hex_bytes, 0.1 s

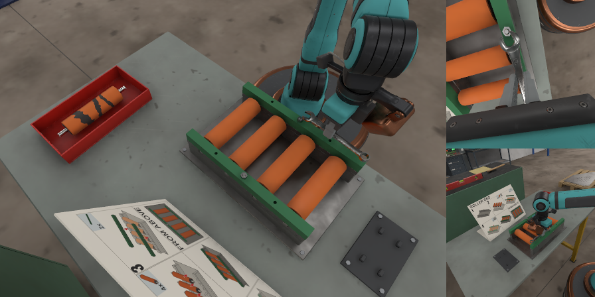R 231 526 353, -1 100 -1, 73 1 69, 13. Camera 650, -2 86 50, 100 2 0

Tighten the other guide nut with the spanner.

7FB7FE811800800800FFF
